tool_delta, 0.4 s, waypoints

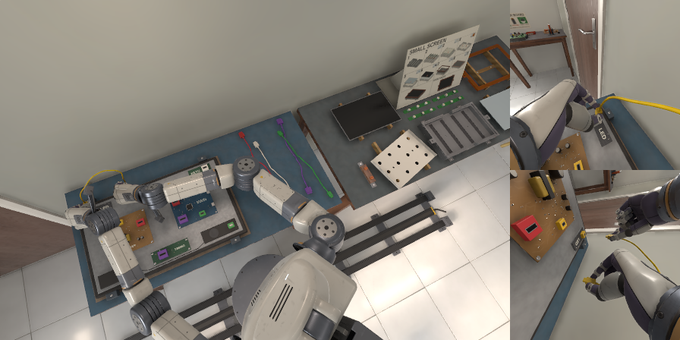R -451 1037 315, -32 71 62, -92 -7 -39, 2, tips 18 35 125, 16 58 125, 6 45 62, -10 43 56, -22 42 51. L -579 1002 240, -23 81 54, 95 7 30, 2, tips 15 -35 124, 16 -59 125, 7 -45 63, -10 -43 56, -22 -42 51. Base. Camera 1166, 4 93 36, 100 -4 0

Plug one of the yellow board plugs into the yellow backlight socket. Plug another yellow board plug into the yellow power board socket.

R478522521498494502498t501520493i504480492m500500500r500500500l500500500 L467472552502512485498t502489497i502510497m500500500r500500500l500500500 B500500500
